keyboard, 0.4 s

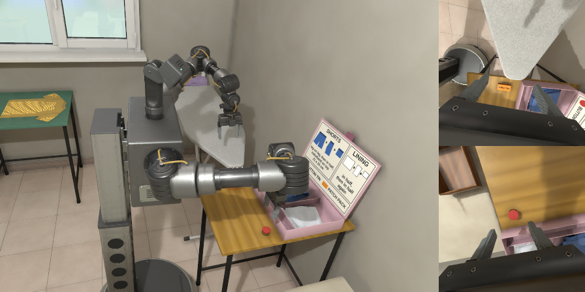R 297 904 981, 0 100 0, -30 0 95, 67. L 129 819 1425, 9 100 2, 97 -9 24, 93. Base. Camera 1049, 5 53 85, 100 -9 0

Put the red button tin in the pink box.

R> f38 L> f38
